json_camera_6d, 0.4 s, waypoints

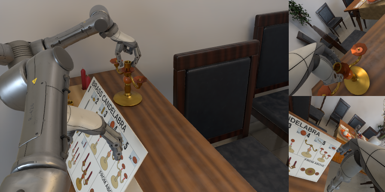R -129 132 758, -2 85 53, 97 -12 22, 104, tips 9 -10 133, 25 112 135, 7 113 135, -11 113 131. L -73 -140 1400, -3 85 53, -98 7 -17, 33, tips 15 -26 134, 26 -75 135, 7 -75 135, -11 -47 60. Base. Camera 806, 2 -85 -53
{"right": {"position": [-0.129, 0.132, 0.758], "rotation": [-0.248, -0.521, 0.817, 0.969, -0.118, 0.218], "gripper": 0.104, "thumb": [0.009, -0.010, 0.133], "index": [0.025, 0.112, 0.135], "middle": [0.007, 0.113, 0.135], "ring": [-0.011, 0.113, 0.131]}, "left": {"position": [-0.073, -0.140, 1.400], "rotation": [0.186, 0.522, -0.832, -0.982, 0.075, -0.172], "gripper": 0.033, "thumb": [0.015, -0.026, 0.134], "index": [0.026, -0.075, 0.135], "middle": [0.007, -0.075, 0.135], "ring": [-0.011, -0.047, 0.060]}, "base": [0.000, 0.000, 0.000]}

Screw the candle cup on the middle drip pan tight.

{"right": {"position": [-0.128, 0.133, 0.758], "rotation": [-0.248, -0.520, 0.817, 0.969, -0.119, 0.218], "gripper": 0.104, "thumb": [0.009, -0.010, 0.133], "index": [0.025, 0.112, 0.135], "middle": [0.007, 0.113, 0.135], "ring": [-0.011, 0.113, 0.131]}, "left": {"position": [-0.072, -0.140, 1.400], "rotation": [0.838, 0.307, -0.452, -0.545, 0.431, -0.719], "gripper": 0.033, "thumb": [0.015, -0.026, 0.134], "index": [0.026, -0.076, 0.135], "middle": [0.007, -0.075, 0.135], "ring": [-0.011, -0.045, 0.068]}, "base": [0.000, 0.000, 0.001]}
